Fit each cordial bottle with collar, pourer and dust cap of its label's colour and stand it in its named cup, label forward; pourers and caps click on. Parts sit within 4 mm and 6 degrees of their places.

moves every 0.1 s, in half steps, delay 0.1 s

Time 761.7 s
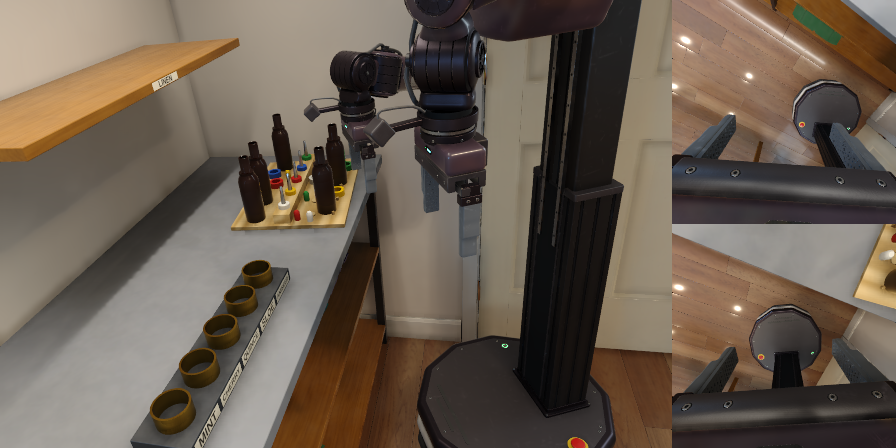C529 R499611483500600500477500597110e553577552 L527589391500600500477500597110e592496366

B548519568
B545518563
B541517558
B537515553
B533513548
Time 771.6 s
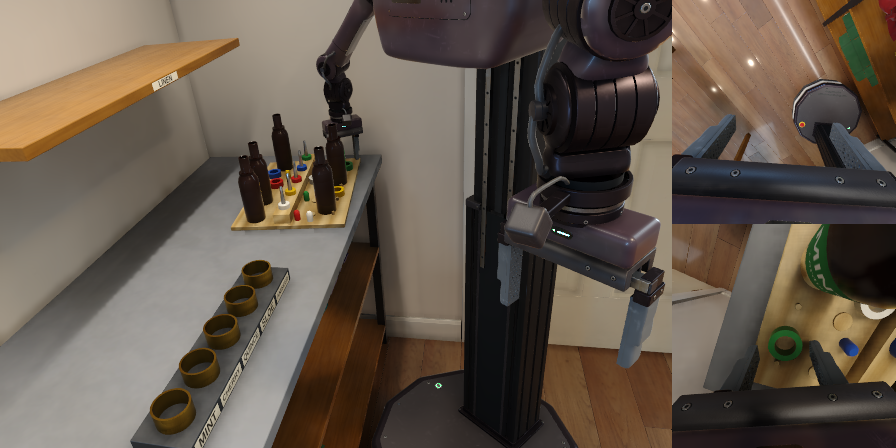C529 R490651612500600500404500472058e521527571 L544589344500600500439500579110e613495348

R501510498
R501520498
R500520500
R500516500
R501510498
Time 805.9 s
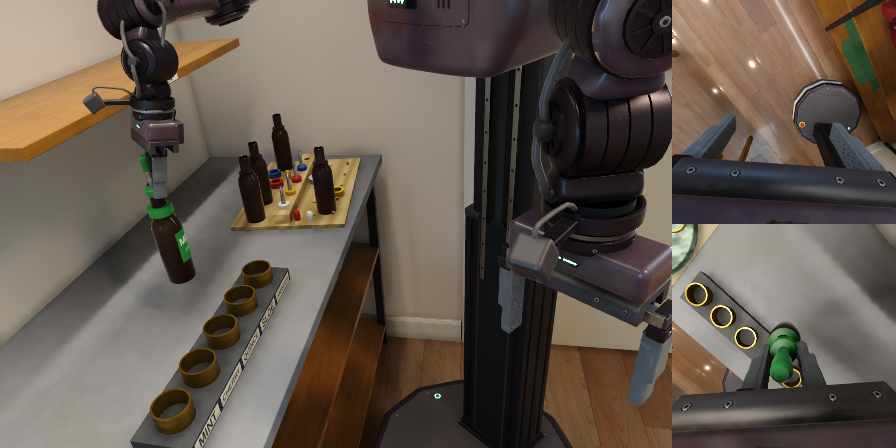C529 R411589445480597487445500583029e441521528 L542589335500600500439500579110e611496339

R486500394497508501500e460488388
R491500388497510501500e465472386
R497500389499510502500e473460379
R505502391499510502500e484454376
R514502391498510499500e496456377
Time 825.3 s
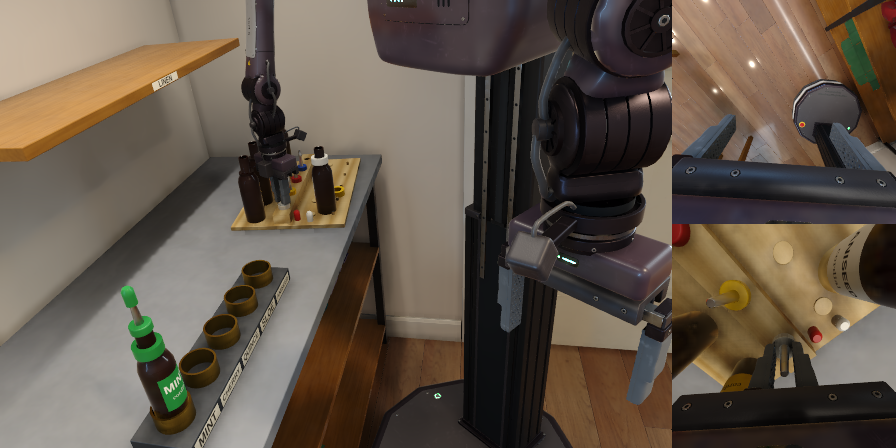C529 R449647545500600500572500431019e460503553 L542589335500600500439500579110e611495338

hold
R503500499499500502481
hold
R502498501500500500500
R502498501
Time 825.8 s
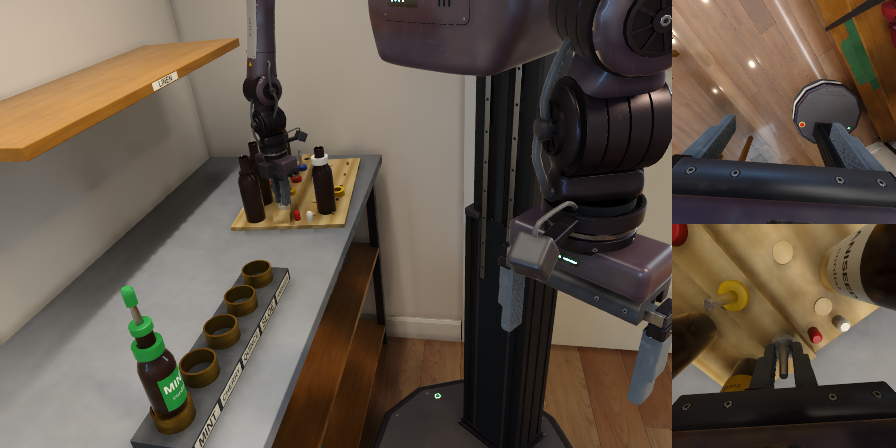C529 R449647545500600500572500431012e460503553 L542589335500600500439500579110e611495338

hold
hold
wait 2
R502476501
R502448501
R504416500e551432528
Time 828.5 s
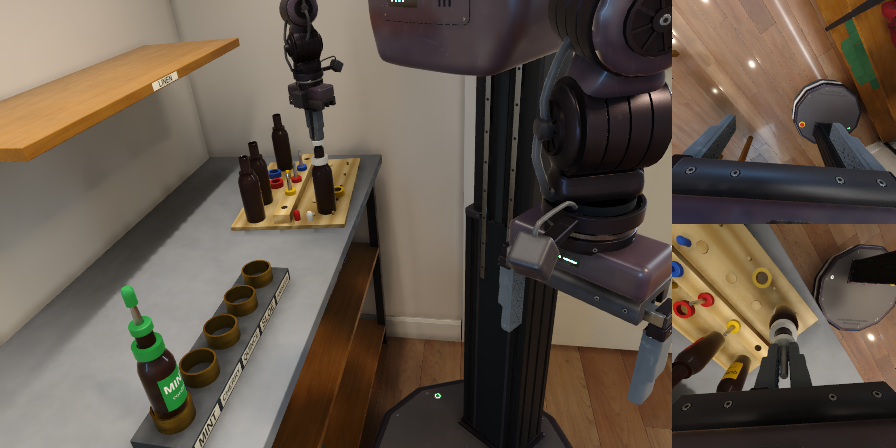C529 R476607546500600500572500431011e494465556 L542589335500600500439500579110e610495338

hold
hold
R502514501
R499528502
R499528502
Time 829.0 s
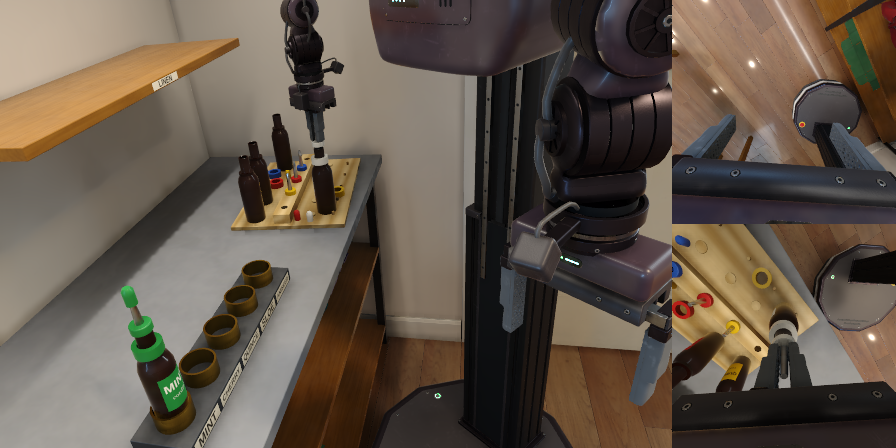C529 R476609546500600500572500431011e493466557 L542589335500600500439500579110e610495338

R502522501
R502526501
R501530503
hold
R499528502e491524509
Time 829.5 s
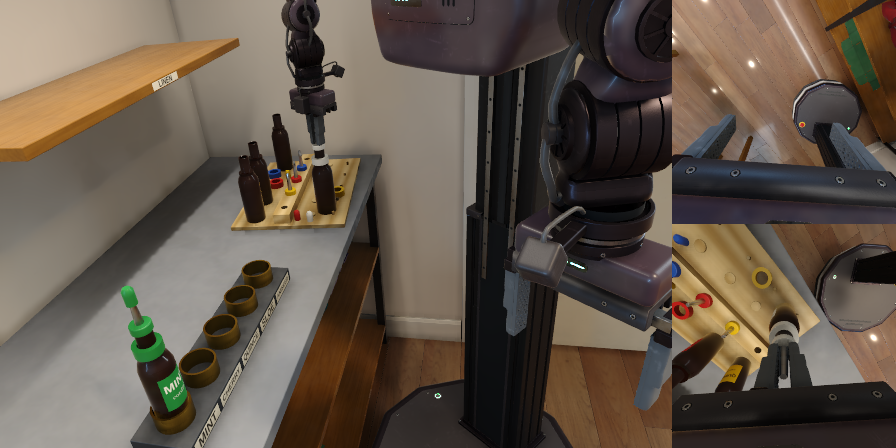C529 R476610546499600501572501431011e491468558 L543589334500600500439500579110e610495338

R499516502e502514505
R501504503
R501494503
R502486501
R503486499
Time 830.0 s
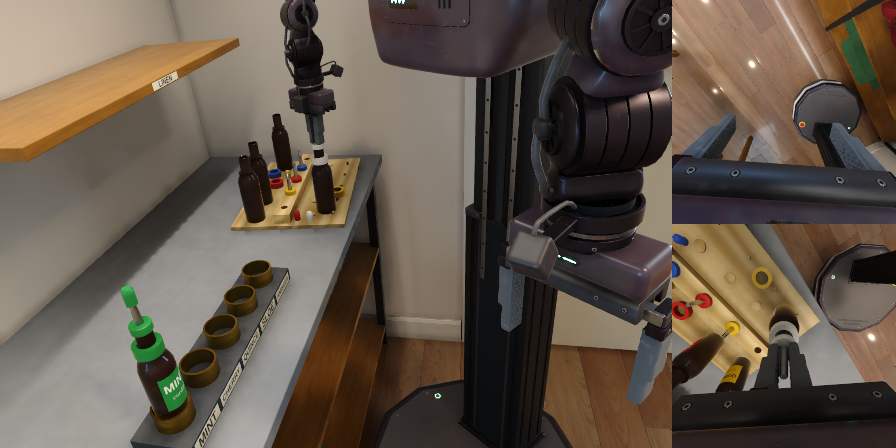C529 R476610547500600500572500431011e493467557 L542589335500600500439500579110e611495338

hold
R503496499
hold
hold
R504506502
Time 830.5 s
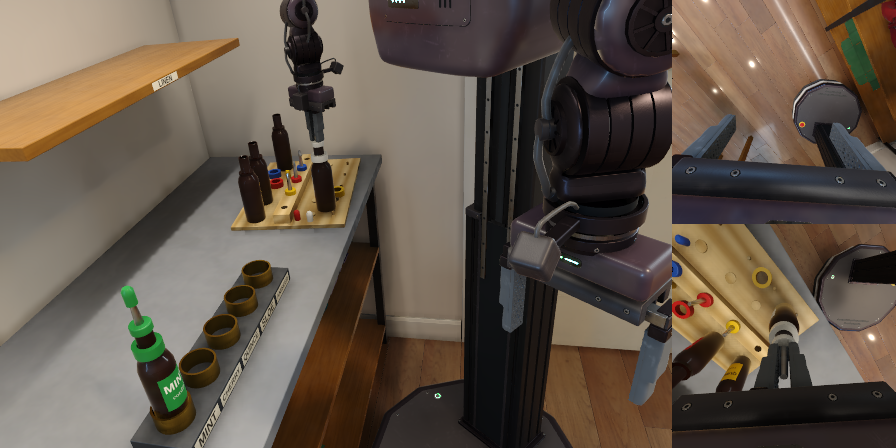C529 R476608546500600500572500431011e493466557 L542589335500600500439500579110e611495338

R506514501500500500519
R504510500
R502502501
hold
hold
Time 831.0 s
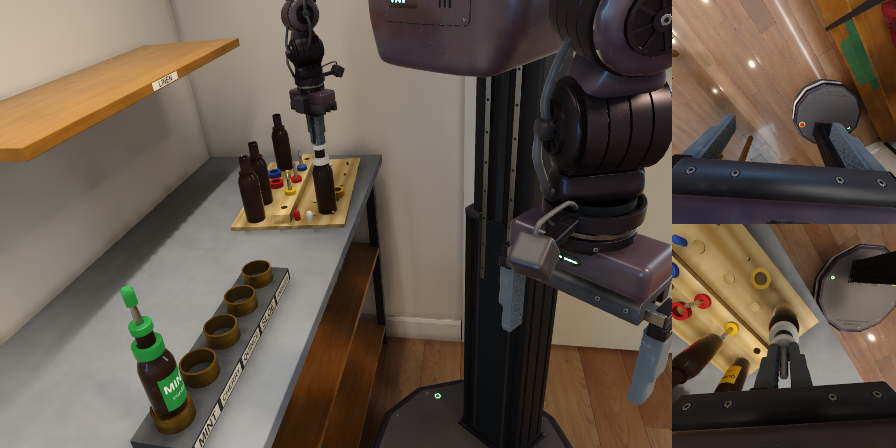C529 R477610546500600500572500431019e492468558 L542589335500600500439500579110e611495338

hold
hold
hold
R502478501
R502456501
R502438501
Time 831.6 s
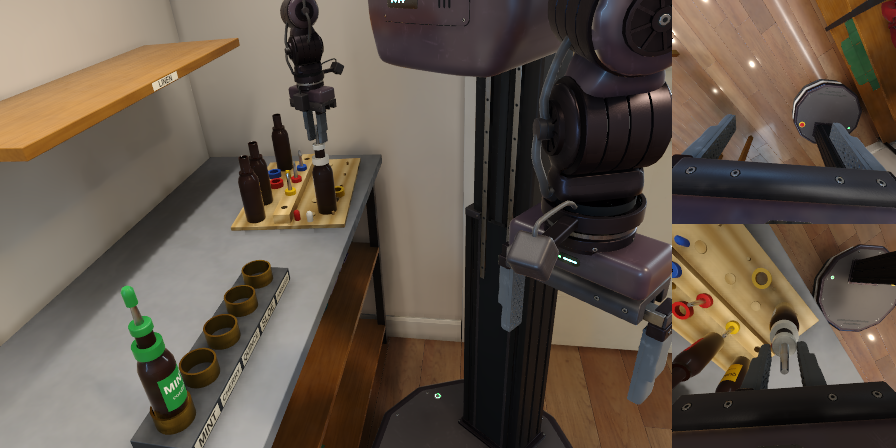C529 R476607547500600500572500431030e493466557 L542589335500600500439500579110e611495338

R501430498501504498494e517436457
R493444492506514492500e491454464
R482470482514526485500e470488485
R472492475519536476500
R470510471519542471500
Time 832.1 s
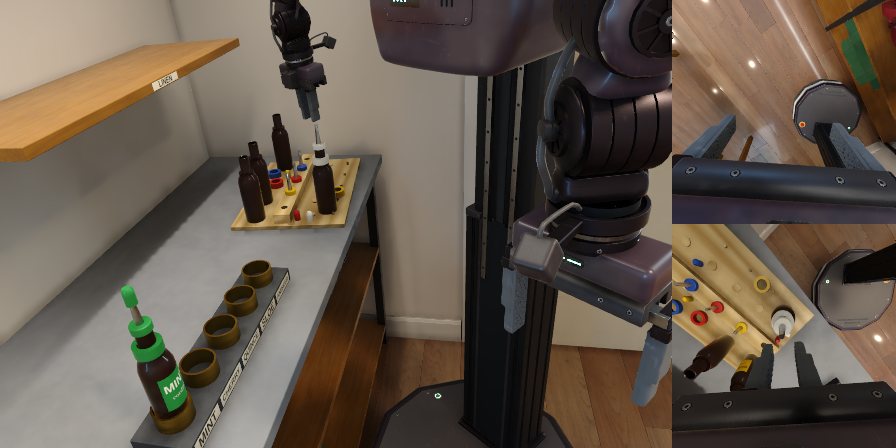C529 R474594543509599507562500421024e494454549 L542589334500600500439500579110e610495338

R471540472516540472500
R476570477514534476500
R485596481510528480500
R490612484504520487500
R496618489504512493500
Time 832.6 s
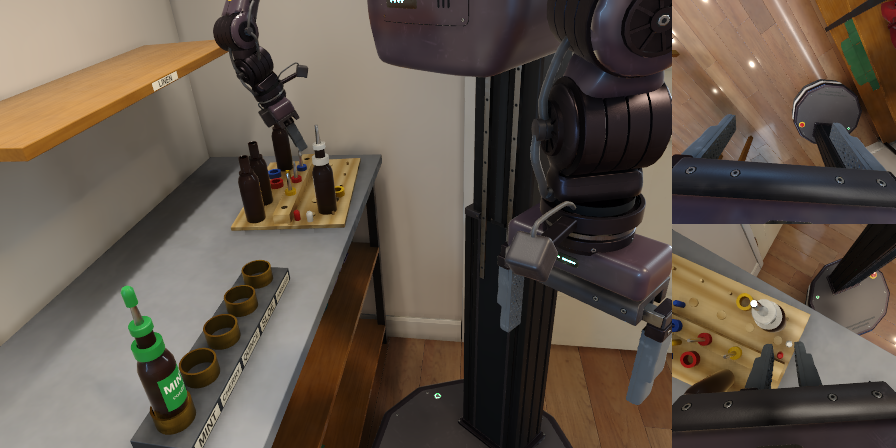C529 R467611537534593512534500406024e470477554 L541589335500600500439500579110e611495338

R499618493503508495500
R500614496
R500606496500502500500
R501582498
R502554501500500500500
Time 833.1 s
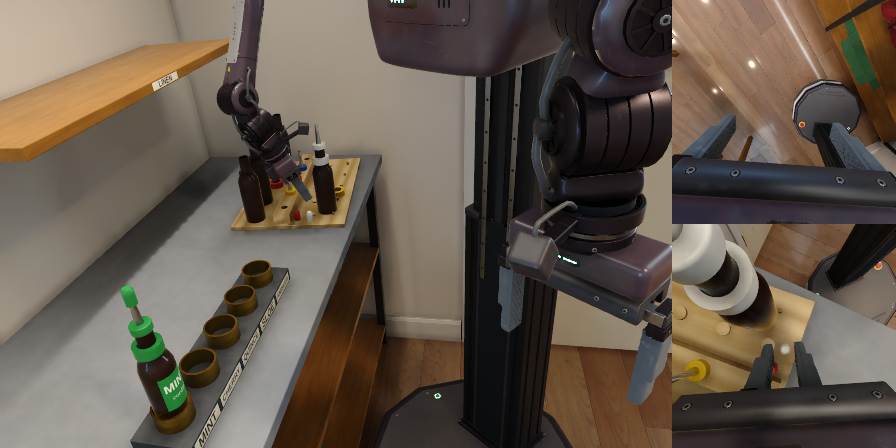C529 R466642535539591511528500404024e457508550 L542589335500600500439500579110e611496338

R502526501
hold
R500500500
hold
R500502500
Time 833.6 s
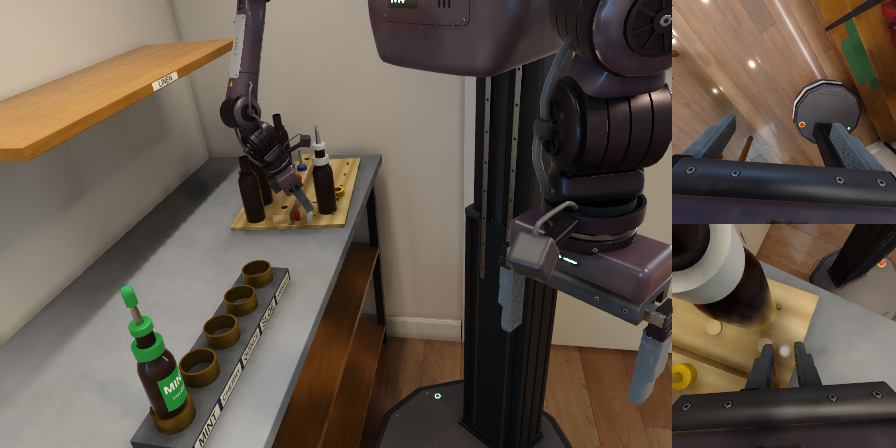C529 R466648535539591511528500404024e456514548 L542589335500600500439500579110e611496338

R500512500
R500524500
R502526501
R502522501
R502512501
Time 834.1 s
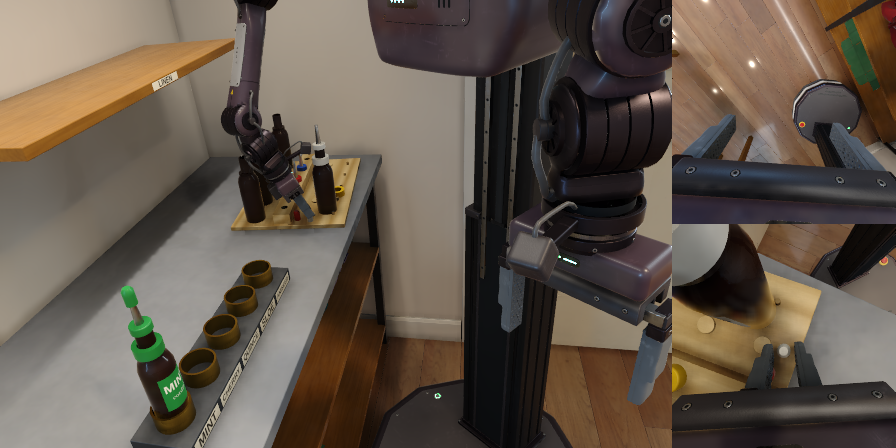C529 R466653535539591511528500404024e456518547 L542589335500600500439500579110e611496338

hold
hold
R502498501502500501476
hold
hold
hold
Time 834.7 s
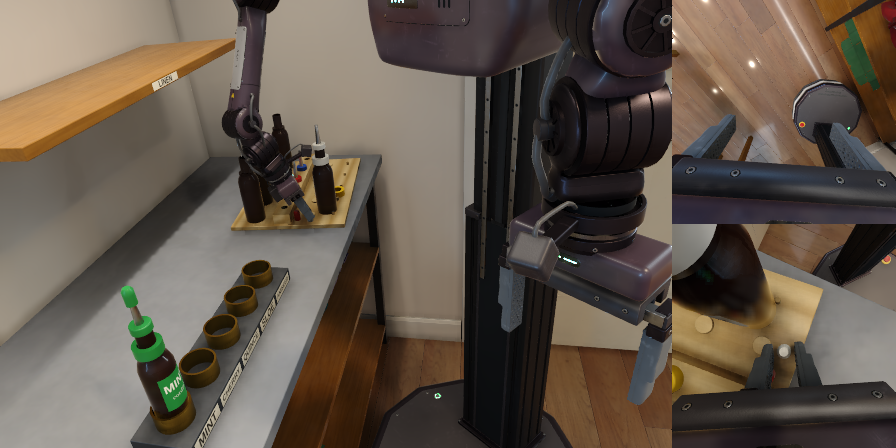C529 R466653535539591512528500404024e456520547 L542589335500600500439500579110e611496338

hold
hold
hold
hold
R502476501
R502450501
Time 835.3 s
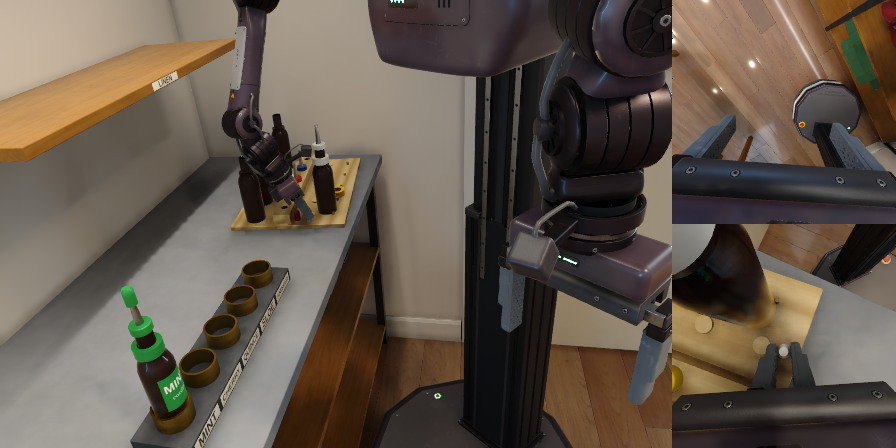C529 R466653535539591512528500404015e456520547 L542589335500600500439500579110e611496338

R501420503
R504398502498500499500
R507384504
R507378504
R507376508e546400516
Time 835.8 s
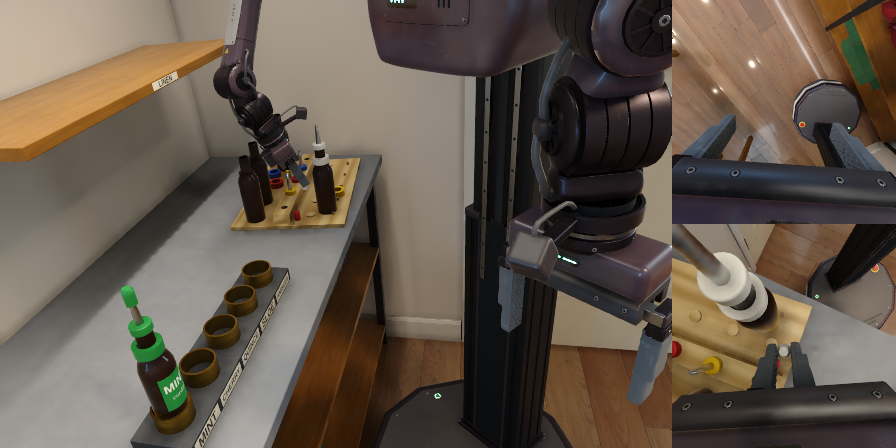C529 R466627535539591511528500404015e459499552 L542589335500600500439500579110e611496338

R511378510
R517380515
R522386522
R529412530
R535442538
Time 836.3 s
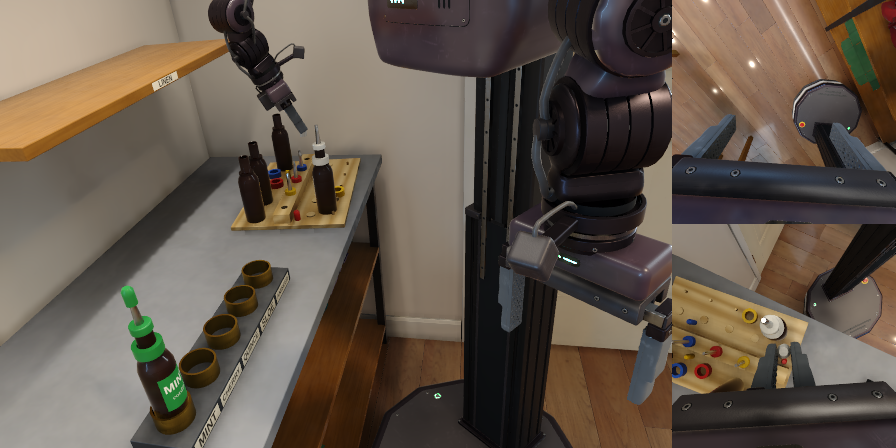C529 R470596540539592512528500404015e474471553 L542589335500600500439500579110e611496338

R533476537
R527502531
R516508521e506502505
hold
hold
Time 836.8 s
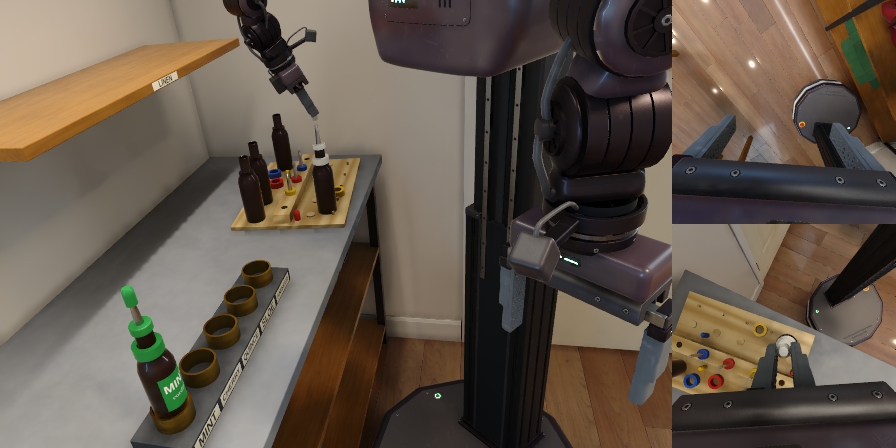C529 R476592547539591511528500404015e482462552 L542589335500600500439500579110e611495338

hold
hold
hold
R503500499
hold
hold
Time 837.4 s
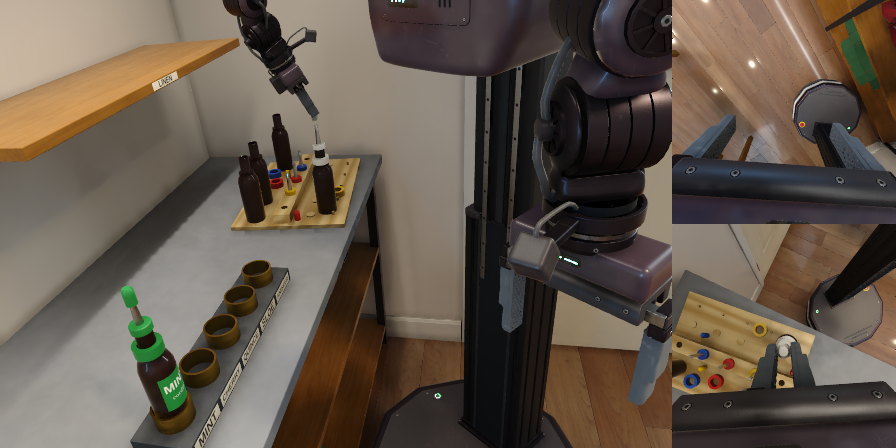C529 R477592547539591511528500404015e483463552 L542589335500600500439500579110e611495338

hold
R504506502
R504514502
R504522502
R502526501
R502526501
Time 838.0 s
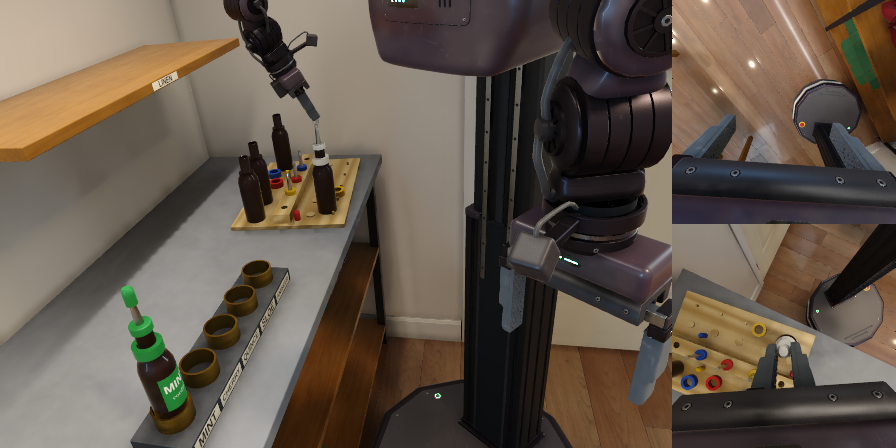C529 R477595547539591511528500404015e481465553 L542589335500600500439500579110e611495338

R502524501
R502520501
R502518501
R502522501
hold
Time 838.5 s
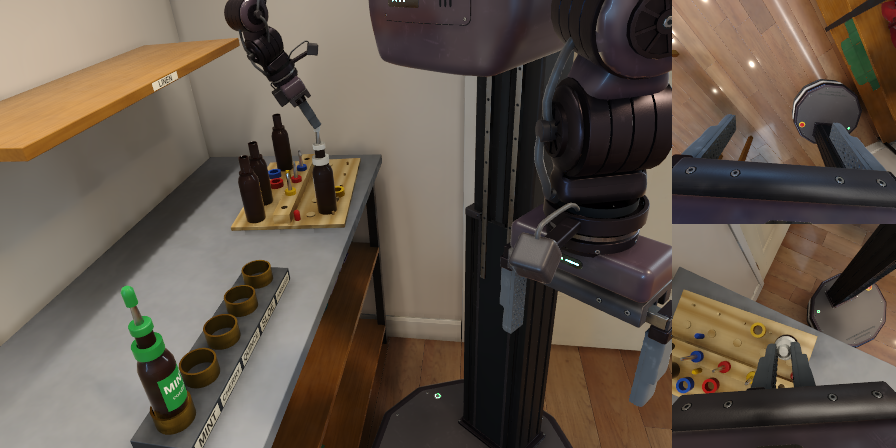C529 R477599546540591512528500404015e477468553 L542589334500600500439500579110e611495338

R499512502
R499500502
R502492501
R502484501
R503484499
